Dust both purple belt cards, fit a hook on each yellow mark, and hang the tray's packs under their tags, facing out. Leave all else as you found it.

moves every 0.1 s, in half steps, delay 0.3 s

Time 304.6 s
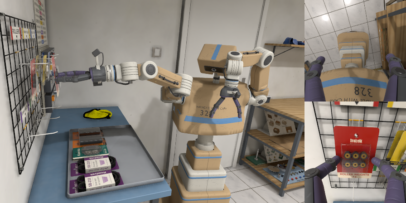C516 R426539423406508468467500595066t500461646i500543647e536550478 L599586492500600500401500487126t500575646i500426647e648515531

R480498496496498507500
R493496499498500506500
hold
hold
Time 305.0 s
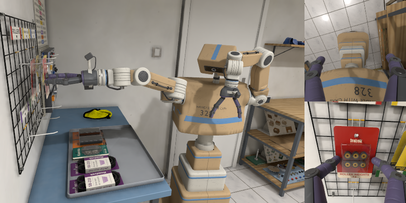C516 R419540421406502467467500594066t500461646i500543647e530553476 L599586492500600500401500487126t500575646i500426647e648515531

hold
hold
Rt500506499i500489499
Rt500499500i500497500
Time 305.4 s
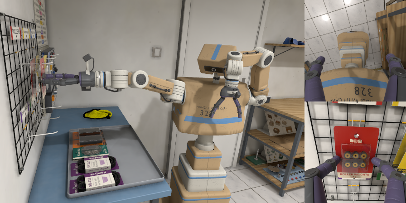C516 R418540421405500467467500595066t500461646i500543647e530554476 L599586492500600500401500487126t500575646i500426647e648515531

Rt500493500i500502500
Rt500493500i500504500
R502498504t500494500
Rt500498500i500502500
hold
R503496503
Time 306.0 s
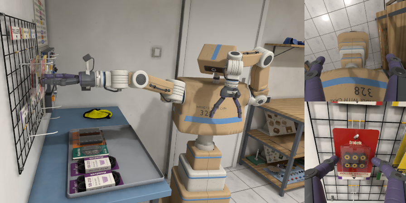C516 R418540421405500467467500595074t500454646i500545647e530554476 L599586492500600500401500487126t500575646i500426647e648515531

hold
hold
R502498504
R504498504
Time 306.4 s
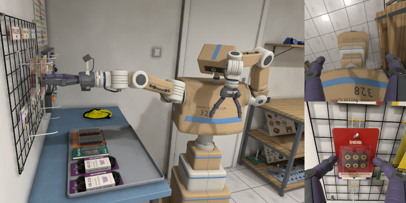C516 R418540421405500467467500595076t500453646i500546647e530554476 L599586492500600500401500487126t500575646i500426647e648515531

R513498506
R525498511e521494500
R540500522501500499500e543494503
R552506532502500494500
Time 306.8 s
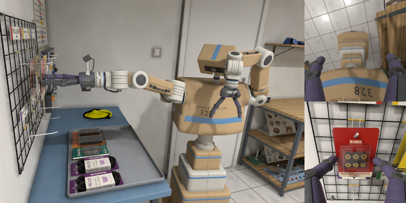C516 R419540421405500467467500595076t500453646i500546647e530555476 L599586492500600500401500487126t500575646i500426647e648515531

R552520546505500486500
R540534557509502478500
R521554570512502468500
R505568579515502459500
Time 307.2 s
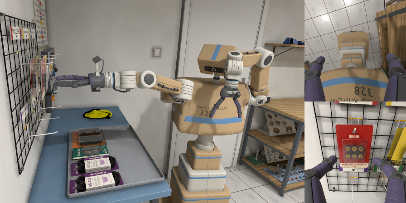C516 R429543427406505467467500594076t500453646i500546647e543553477 L599586492500600500401500487126t500575646i500426647e648515531

R495576584516500455500
R494578583516500455500
R494578583516500455500e456448520
R492580584516500452500e443448522
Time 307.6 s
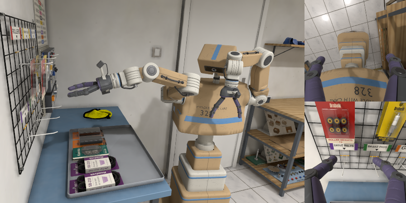C516 R431558443411532469467499594076t500453646i500546647e546545481 L599586492500600500401500487126t500575646i500426647e648515531

R491578583517500454500e430456521
R489580584517502454500e419464522
R489580584517500454500
R491582583516500452500
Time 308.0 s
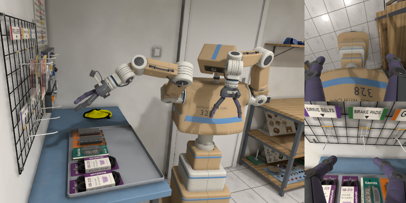C516 R429577460426563474467499594076t500453646i500546647e536535485 L599586492500600500401500487126t500575646i500426647e648515531

R491580583516500455500
R489582584517500454500
R488580583516500455500
R488582583516500455500
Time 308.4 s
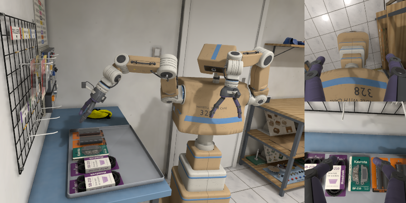C516 R427596478452586484467499594076t500453646i500546647e516530491 L599586492500600500401500487126t500575646i500426647e648515531

R489582581516500455500
R491580580516500455500
R492574576515500459500
R493564566511500467500
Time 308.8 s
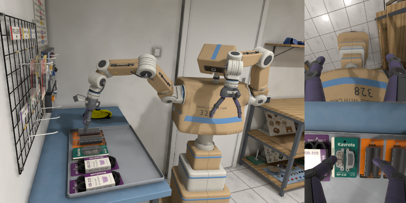C516 R425614495483598495466499594076t500453646i500546647e492535500 L599586492500600500401500487126t500575646i500426647e648515531

R496544544507500477500
R497524527505500486500
R501508514
hold
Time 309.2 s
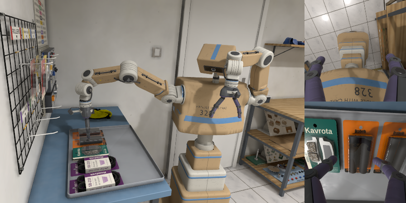C516 R424628508507600502466500594076t500453646i500546647e476543512 L599586492500600500401500487126t500575646i500426647e648515531

R503498503
hold
hold
R503504503
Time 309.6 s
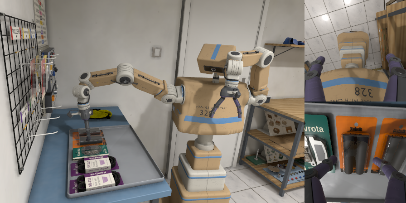C516 R424630510511599504466500594076t500453646i500546647e472547517 L599586492500600500401500487126t500575646i500426647e649515531

R504510504
R504522504
R506528502
R506530502
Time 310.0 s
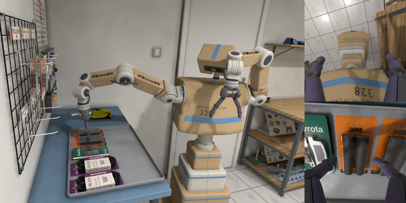C516 R424632510511599504466500594076t500453646i500546647e472547516 L599586492500600500401500487126t500575646i500426647e648515531

R504524504500500500500
R504514504
R504506501
R503500503
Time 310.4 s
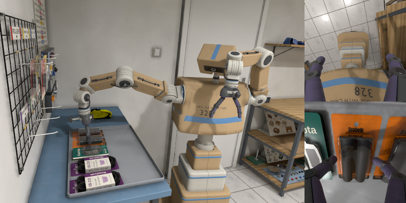C516 R425638510511599504466500594076t500453646i500546647e471551514 L599586492500600500401500487126t500575646i500426647e648515531

hold
hold
hold
Rt500505500i500495500
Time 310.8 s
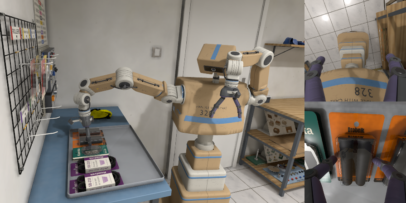C516 R425640510511599504466500594076t500453646i500546647e471552514 L599586492500600500401500487126t500575646i500426647e648515531

hold
Rt500505500i500495500
Rt500505500i500495500
Ri500495500
Rt500501500i500495500
Rt500505499i500492499
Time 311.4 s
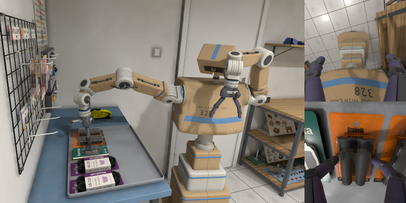C516 R425640510511599504466500594066t500458646i500541647e471552514 L599586492500600500401500487126t500575646i500426647e648515531

Rt500515498i500479496
Rt500524494i500466490
Rt500526494i500464489
R503492503t500527493i500462488
R503482503
R503468503
R503454500499500501500
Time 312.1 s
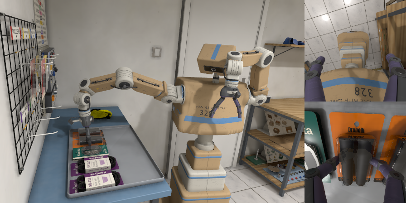C516 R425640510511599504466500594058t500462646i500537646e471551514 L599586492500600500401500487126t500575646i500426647e648515531

R500444500498500506500
R499440499495500514500
R497444495490500526500e549456463
R494454492487500536500e563462447
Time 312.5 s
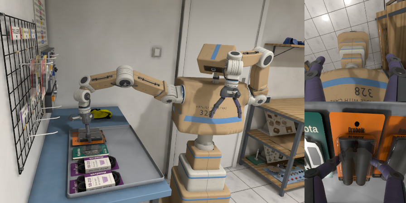C516 R425633510510599504466500594058t500463646i500537646e473546514 L599586492500600500401500487126t500575646i500426647e648515531

R491460492484500545500e569474438
R488466489484500548500e566486441
R485468490482500551500
R487470491482500551500
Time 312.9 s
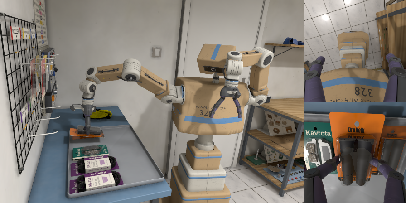C516 R423623508493600497466500594058t500463646i500537646e482539507 L599586492500600500401500487126t500575646i500426647e648515531

R487470491482500553500
R487472488482500551500
R485472487482500551500
R484472488482500551500
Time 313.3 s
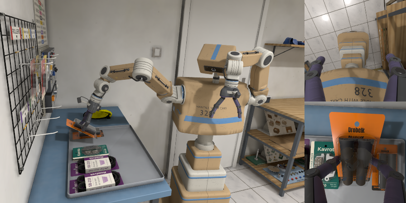C516 R419617505457589484466500594058t500463646i500537646e496537496 L599586492500600500401500487126t500575646i500426647e648515531

R482474490480500552500
R482474490480502552500e509546468
R481474488482502548500e515560462
R481476488484500542500
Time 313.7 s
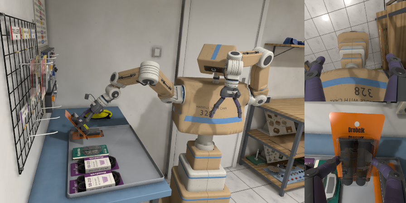C516 R414610502425560473466500594058t500463646i500537646e503542488 L599586492500600500401500487126t500575646i500426647e648515531

R482482490489500533500e525576460
R484486491493498523500e518558473
R488488492494498513500e505532488
R491490498
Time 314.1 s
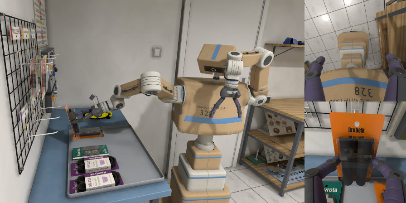C516 R409605499410530469467500594058t500463646i500537646e506555480 L599586492500600500401500487126t500575646i500426647e648515531

hold
R499494504
hold
hold
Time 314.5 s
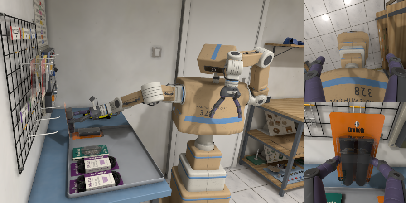C516 R406604497408522467466500594058t500463646i500537646e507560479 L599586492500600500401500487126t500575646i500426647e648515531

hold
R499494501
R494494500
R489498498
R483500495
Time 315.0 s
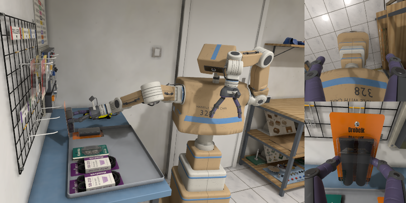C516 R406604497408521467466500594058t500463646i500537646e507560479 L599586492500600500401500487126t500575646i500426647e648515531

R477500493499500501500
R473502492499500504500
R464502489498500506500
R458502487496500507500
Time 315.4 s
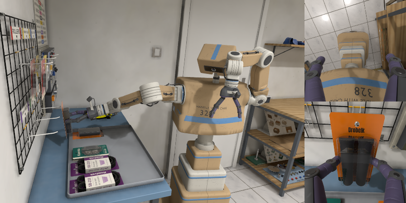C516 R402605496408521467466500594058t500463646i500537646e505560479 L599586492500600500401500487126t500575646i500426647e648515531

R452502484498500509500e461506516
R454500486498500509500
R465498491498500506500
R478498494
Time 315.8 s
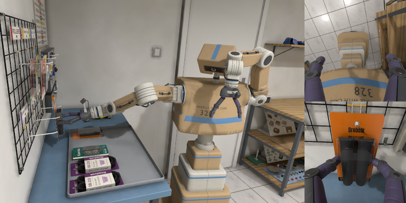C516 R392606492407516467466500594058t500463646i500537646e497562483 L599586492500600500401500487126t500575646i500426647e648515531

R490496496499500501500
hold
hold
hold
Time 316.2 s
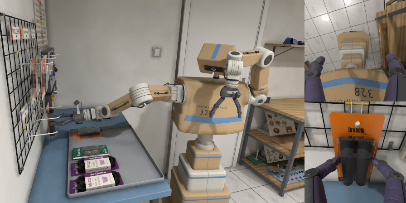C516 R386606490407513466466500594058t500463646i500537646e494564484 L599586492500600500401500487126t500575646i500426647e649515530

Rt500513498i500480496
Rt500499500i500499500
Rt500498500i500502500
Rt500497500i500504500
Rt500494500i500507500
R503498503t500493500i500507500
Rt500496500i500504500
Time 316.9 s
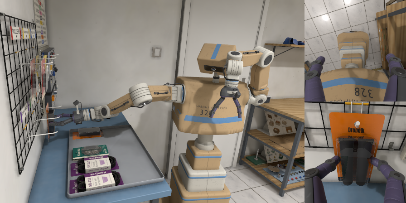C516 R386606490407513466466500594064t500460646i500540647e493564485 L599586492500600500401500487126t500575646i500426647e648515530

Ri500501500
hold
hold
hold
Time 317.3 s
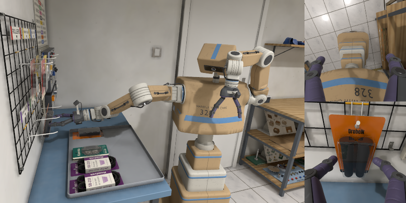C516 R386607490407513466466500594076t500454646i500546647e493564485 L599586492500600500401500487126t500575646i500426647e648515530

R500498503
R507498504
R519498509
R538498515
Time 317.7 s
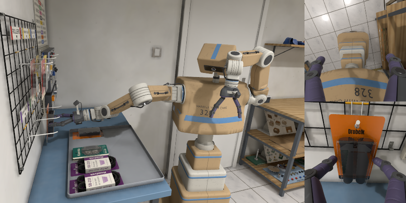C516 R386607490407513466466500594076t500454646i500546647e493564485 L599586492500600500401500487126t500575646i500426647e648515530

R555496522
R568496529501500499500e518470497
R573498533504500493500e531476490
R559502536505500486500e544504475
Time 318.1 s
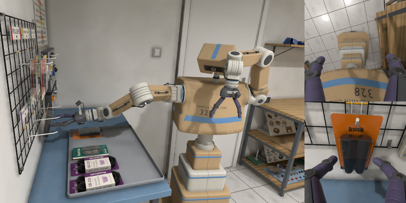C516 R392607492407513466466500594076t500454646i500546647e496561484 L599586492500600500401500487126t500575646i500426647e648515530

R533502529506500481500e544536472
R520504520507500480500e527544479
R518502516509500478500e505532491
R515502519511500470500e470482516
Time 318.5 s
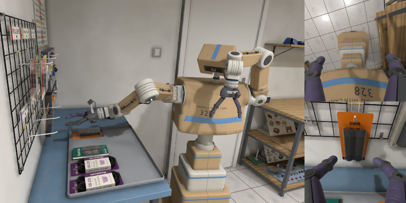C516 R405608499408521467466500594076t500454646i500546647e503561480 L599586492500600500401500487126t500575646i500426647e648515531

R511508523513500458500e450436538
R510512528517498448500
R509514532518496447500
R508516536518496444500
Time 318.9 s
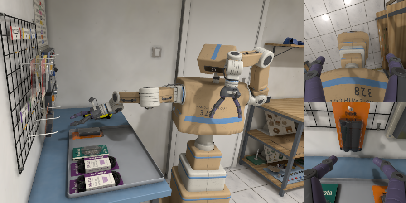C516 R407609502412536470468499595076t500454646i500546647e503563480 L599586491500600500401500487126t500575646i500426647e648515531

R508518539518498444500e455460551
R510520546519500445500e454462558
R510522552519502445500e450468565
R511526557521500446500e442478574
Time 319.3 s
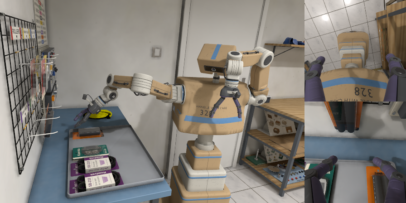C516 R410615509436573477466500594076t500454646i500546647e490549492 L599586492500600500401500487126t500575646i500426647e648515531

R514532563520500448500e438488584
R517538568518500452500e437504586
R517538568516500458500
R513530557512500468500
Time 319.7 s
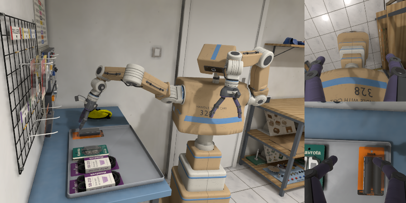C516 R412620519465593487466500594076t500454646i500546647e482544503 L599586492500600500401500487126t500575646i500426647e648515531

R511522542509500481500
R510512525505500491500
R505502512
hold
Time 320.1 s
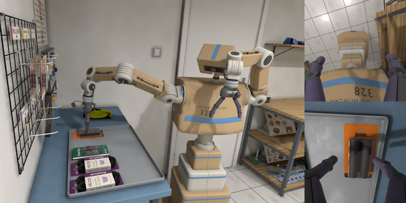C516 R415629532496600498466500594076t500454646i500546647e470547520 L599586492500600500401500487126t500575646i500426647e648515530

hold
hold
R503504503
R501512501
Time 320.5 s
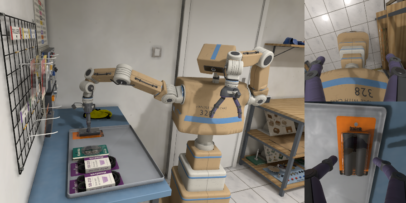C516 R416630536500600501466499594076t500454646i500546647e469548522 L599586492500600500401500487126t500575646i500426647e648515530

R501522501
R501528501
R501528501
R501524501
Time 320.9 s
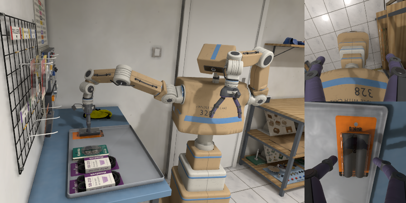C516 R416633535500600501466499594076t500454646i500546647e468550522 L599586492500600500401500487126t500575646i500426647e648515530

R501514501
R503506503
R503500503
hold
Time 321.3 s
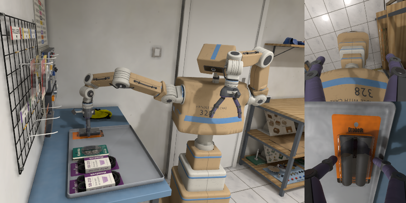C516 R416639535500600500466499594076t500454646i500546647e467553521 L599586492500600500401500487126t500575646i500426647e648515530

hold
Rt500505500i500495500
hold
Rt500505500i500495500
Rt500505500i500495500
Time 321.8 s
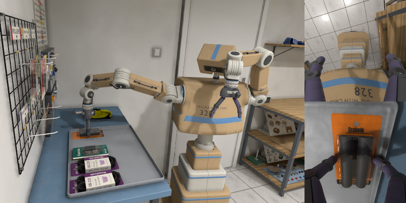C516 R416639535500600501466499594074t500455646i500545647e467553521 L599586492500600500401500487126t500575646i500426647e648515530

Rt500505500i500495500
Rt500500501i500495500
Rt500508499i500487498
Rt500518496i500474494
Rt500527493i500464489
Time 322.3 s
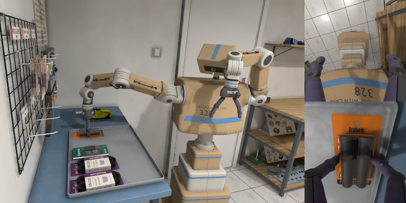C516 R416639535500600500466499594061t500460646i500538646e467553521 L599586492500600500401500487126t500575646i500426647e648515530

Re499494510
Rt500526494i500463489e499486513
Re501484514
R503488503e502478515
R501476501e505474515
R503460500497502503500
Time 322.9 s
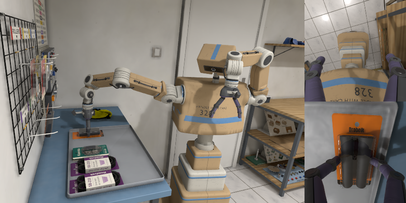C516 R416640535500600500466500594058t500463646i500538646e467553521 L599586492500600500401500487126t500575646i500426647e648515530

R503450497498500506500
R502446489495500514500
R500446482492500525500
R501454472486500533500
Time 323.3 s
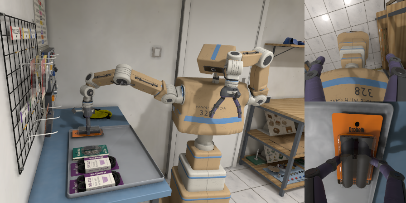C516 R416635535499600500466500594058t500463646i500538646e469548523 L599586492500600500401500487126t500575646i500426647e648515531

R501462463484500542500
R499466459483500546500e555472447
R497468458483500549500e553474456
R499470459483500549500
